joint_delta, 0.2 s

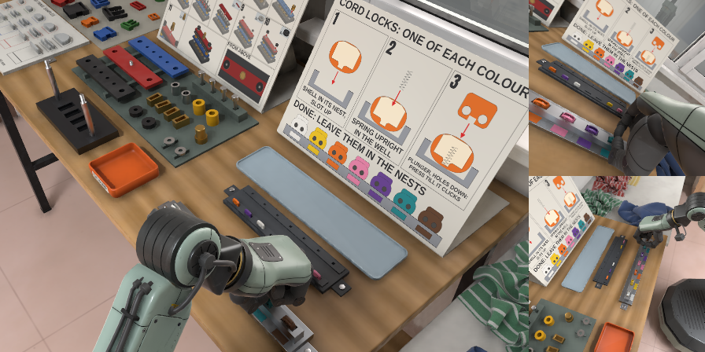R joints -1 1 125 -17 -92 23, 544 -38 36, 1 0 -100, 88 -47 1, 0, tips 22 47 128, 25 64 131, 8 54 76, -13 52 68. Torso joints 585. Base. Camera 162 -255 713, 62 36 -70, 49 -87 -1

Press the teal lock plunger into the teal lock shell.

R500500499500501500501t500499500i500501500m500500500r500500500 B500500500
